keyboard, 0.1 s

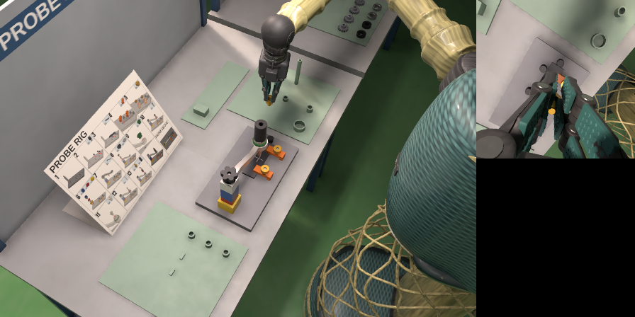R 109 1021 926, 0 100 0, 98 0 -22, 9. Base. Camera 1281, 1 83 56, 100 -1 0

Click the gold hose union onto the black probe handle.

> a9 r2 s18 q4 x9
